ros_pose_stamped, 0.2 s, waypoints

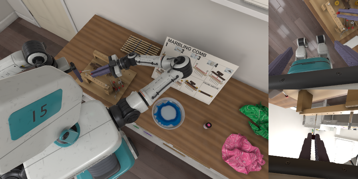R 391 -192 156, 27 93 -26, -96 28 0, 11. L 301 -53 313, 0 0 -100, 0 -100 0, 128. Base. Camera -125 -171 993, 34 -20 -92, -51 -86 0
right_pose: {position: {x: 0.3914, y: -0.1919, z: 0.1560}, orientation: {x: -0.477, y: 0.633, z: 0.364, w: 0.488}}
right_gripper: {position: 0.0105}
left_pose: {position: {x: 0.3006, y: -0.0534, z: 0.3132}, orientation: {x: 1.000, y: 0.000, z: 0.000, w: 0.000}}
left_gripper: {position: 0.1280}
base: {forward: 0.0000, left: 0.0000, turn_left: 0.000}

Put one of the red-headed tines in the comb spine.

right_pose: {position: {x: 0.3910, y: -0.1916, z: 0.1231}, orientation: {x: -0.476, y: 0.633, z: 0.365, w: 0.489}}
right_gripper: {position: 0.0081}
left_pose: {position: {x: 0.3002, y: -0.0540, z: 0.3132}, orientation: {x: 1.000, y: 0.000, z: 0.000, w: 0.000}}
